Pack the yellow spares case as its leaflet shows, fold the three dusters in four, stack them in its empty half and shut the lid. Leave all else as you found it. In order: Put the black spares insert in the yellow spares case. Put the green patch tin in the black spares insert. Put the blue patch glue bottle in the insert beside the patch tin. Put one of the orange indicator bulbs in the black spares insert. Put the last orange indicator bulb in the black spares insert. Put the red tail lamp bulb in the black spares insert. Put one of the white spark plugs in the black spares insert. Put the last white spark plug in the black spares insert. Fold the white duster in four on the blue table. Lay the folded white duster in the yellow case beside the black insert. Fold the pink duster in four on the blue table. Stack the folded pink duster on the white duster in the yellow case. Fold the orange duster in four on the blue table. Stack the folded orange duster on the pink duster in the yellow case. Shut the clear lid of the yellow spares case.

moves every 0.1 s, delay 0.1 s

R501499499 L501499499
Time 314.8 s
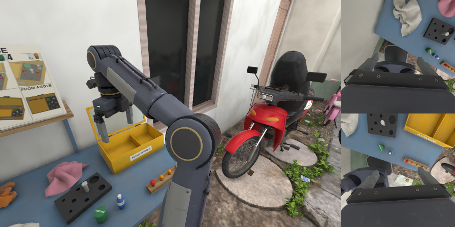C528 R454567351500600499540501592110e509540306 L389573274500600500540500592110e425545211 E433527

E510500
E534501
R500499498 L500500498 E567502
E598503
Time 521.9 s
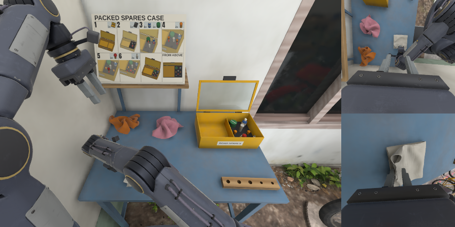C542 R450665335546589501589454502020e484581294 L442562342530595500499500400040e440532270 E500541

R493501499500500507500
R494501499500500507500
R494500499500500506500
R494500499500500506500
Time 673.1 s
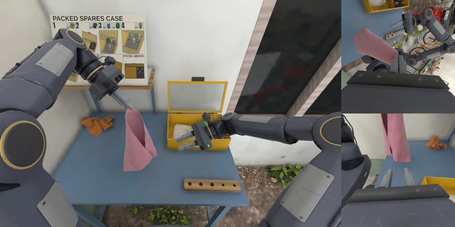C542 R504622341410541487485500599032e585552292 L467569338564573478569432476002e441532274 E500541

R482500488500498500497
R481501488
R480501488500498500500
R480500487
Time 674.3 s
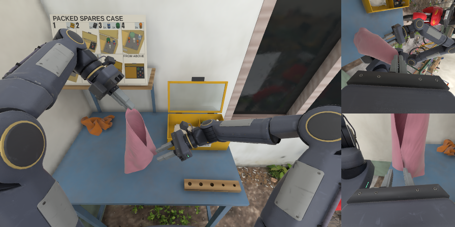C542 R484623329411541481479501598029e579551296 L467569338564573478569432476002e441532274 E500541

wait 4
R501500500
hold
hold
hold
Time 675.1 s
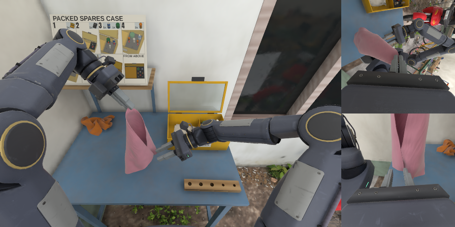C542 R484624330411541481479501598029e579551296 L467569338564573478569432476002e441532274 E500541

R504499499 L500500499
R508498500 L500502501
R513498501 L501503502
R516498502 L501504503
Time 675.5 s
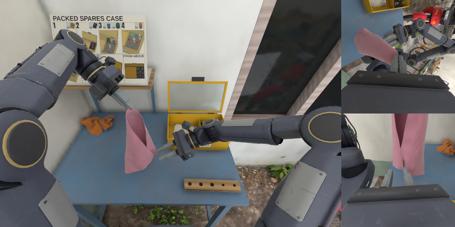C542 R487623330411541481479501598029e581551295 L467570339564573478569432476002e442533275 E500541

R518498502 L501504503
R518498503 L501504503
R517498503 L501504504
R517499502 L500505504
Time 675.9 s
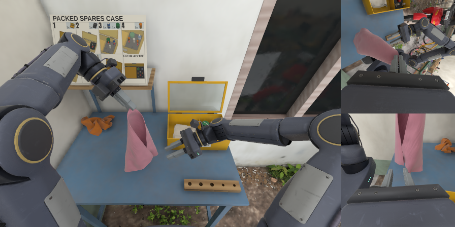C542 R495622332411541481479501598029e583550292 L467573341564573478569432476002e443533277 E500541

R513505502500502499500 L501509503
R509512503500505498500 L501514502e506501505
R508515504500506498500 L501517502
R508516504500507498500 L502517502
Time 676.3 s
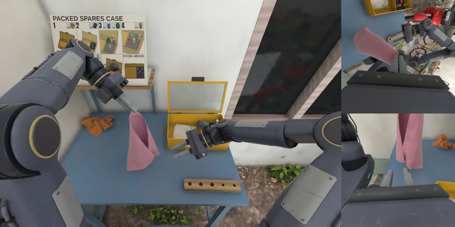C542 R500627333411543486485501599029e585551291 L468578343565573478569432476002e444534278 E500541

R508516503501507498500 L502518502
R507515503501506498500 L501517502
R507515503500506498500 L501517502
R508515503500507498500 L501517502
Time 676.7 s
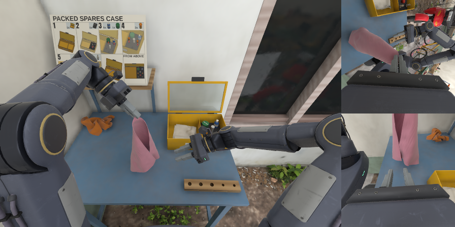C542 R503634335411545495495501600029e587552292 L469586344565573478569432476002e445535280 E500541

R509516503500507497500 L502517503
R508515504501506497500 L502517502
R507515503501506498500 L501517502
R508515503500506498500 L501516502
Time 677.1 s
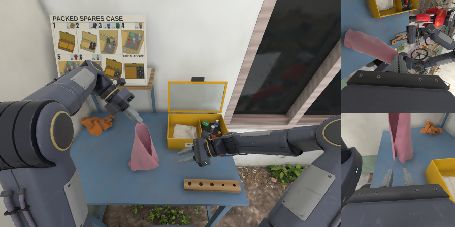C542 R507641337413549504505500600029e590554292 L469594346565573478569432476002e446536283 E500541

R506511502500505498500 L501512502e506504507
R504507501500504499500 L500508501
R502503500 L500503499
hold
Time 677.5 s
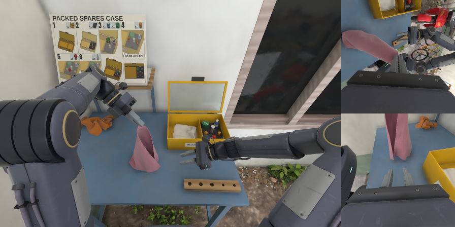C542 R509645338414550509511501599029e591555292 L470598346565573478569432476002e448536285 E500541

hold
hold
hold
hold
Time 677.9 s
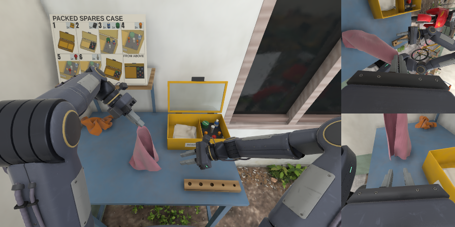C542 R509645338414550509511501599029e591555292 L470598346564573478569432476002e448536285 E500541

hold
hold
hold
hold
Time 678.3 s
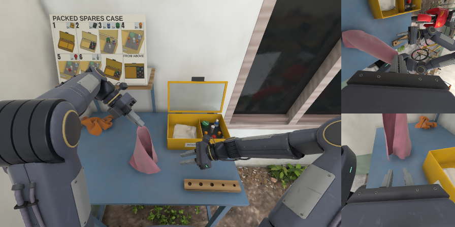C542 R509645338414550509511500599029e591555292 L470598346564573478569432476002e448536285 E500541

hold
hold
hold
hold
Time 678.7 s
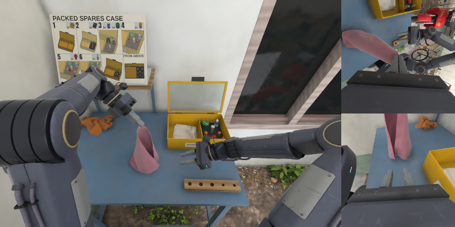C542 R509645338414550509511500599029e591555292 L470598346564573478569432476002e448536285 E500541

hold
hold
hold
hold
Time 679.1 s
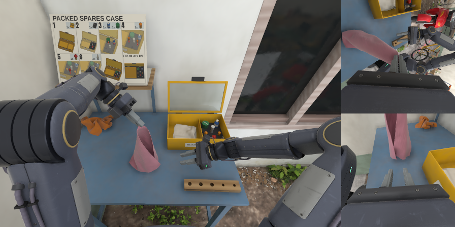C542 R509645338414550509511500599029e591555292 L470598346564573478569432476002e448536285 E500541

hold
hold
hold
hold
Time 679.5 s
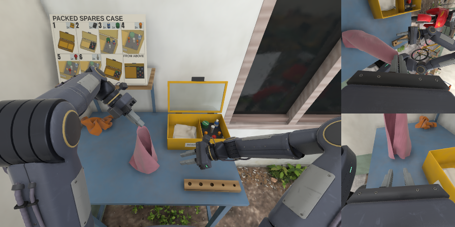C542 R509645338414550509511500599029e591555292 L470598346564573478569432476002e448536285 E500541

hold
hold
hold
hold
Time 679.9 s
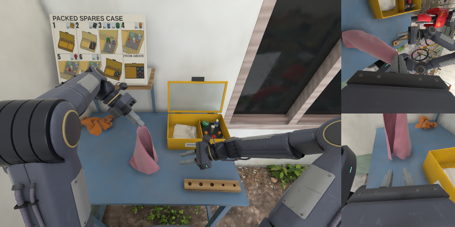C542 R509645338414550509511500599029e591555292 L470598346564573478569432476002e448536285 E500541

hold
hold
hold
hold
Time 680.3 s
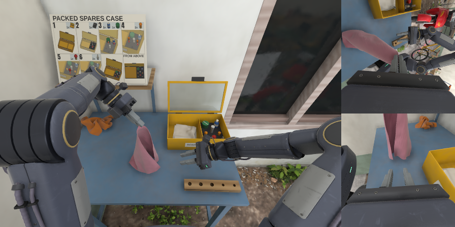C542 R509645338414550509511500599029e591555292 L470598346564573478569432476002e448536285 E500541

hold
hold
hold
hold
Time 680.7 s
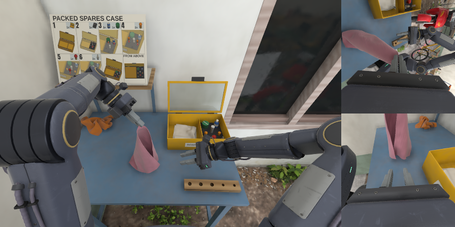C542 R509645338414550509511500599029e591555292 L470598346564573478569432476002e448536285 E500541

hold
hold
hold
hold
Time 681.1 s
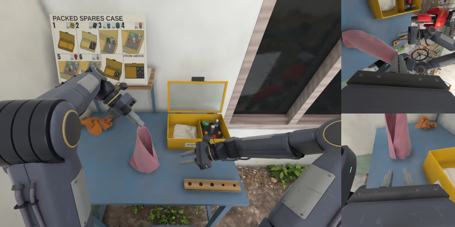C542 R509645338414550509511500599029e591555292 L470598346564573478569432476002e448536285 E500541

hold
hold
hold
hold
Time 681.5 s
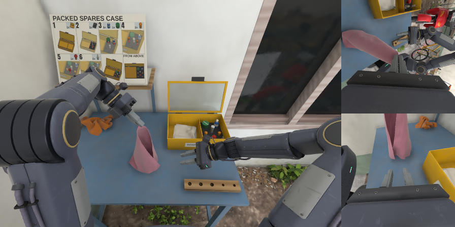C542 R509645338414550509511500599029e591555292 L470598346564573478569432476002e448536285 E500541

hold
hold
hold
hold
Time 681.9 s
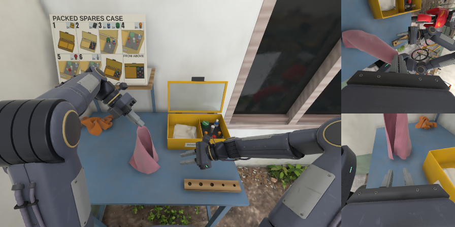C542 R509645338414550509511500599029e591555292 L470598346564573478569432476002e448536285 E500541

hold
hold
hold
hold
R496500499500497500500
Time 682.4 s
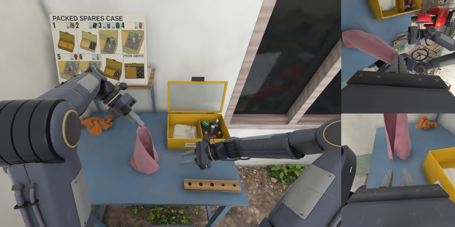C542 R509645338414550509511500599029e591555292 L470598346564573478569432476002e448536285 E500541

R492502499500494500500
R489503498500490501500
R487504498500487501500
R485504498500487501500
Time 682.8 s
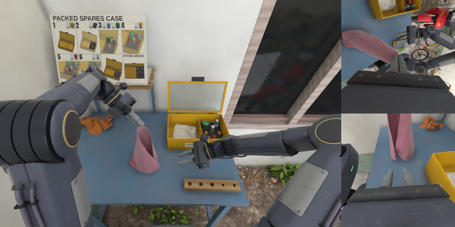C542 R506646338413549499499501600029e588559299 L470598346564573478569432476002e448536285 E500541

R484504498500487501497e485510521
R485504498500486501500
R486504498500486501500
R486504498499487501500
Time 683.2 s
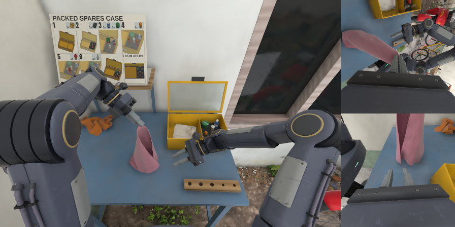C542 R499648337414548480478500597029e582563308 L470598346564573478569432476002e448536285 E500541

R486504498499487501500
R486504499500487501500
R486504499500487501500
R490503498500490501500
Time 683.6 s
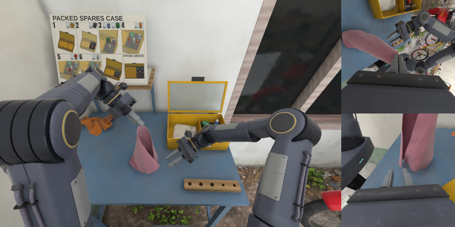C542 R493650337419546463458501591026e575570316 L470598346564573478569432476002e448536284 E500541

R494502498500494501500
R497500499500497500500
hold
hold
